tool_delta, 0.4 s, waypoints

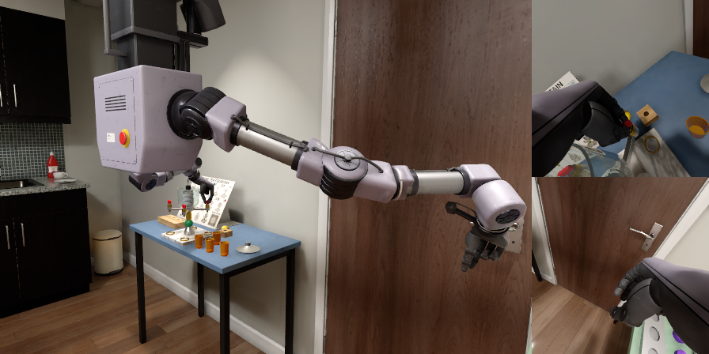R 506 321 804, -17 96 21, 67 -4 74, 19, tips 14 30 125, 22 64 125, 5 63 125, -11 40 66, -27 38 60. L -302 360 1730, 4 100 -3, -76 1 -65, 4, tips 15 -35 124, 21 -55 126, 5 -54 126, -12 -43 55, -28 -40 51. Base. Camera 557, 0 13 99, 100 -1 0

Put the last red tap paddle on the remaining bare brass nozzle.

R500500500500500500501t500500500i500500500m500500500r500500499l500500500 L500500496500500500516t500508500i501491500m500490500r500502505l500501503
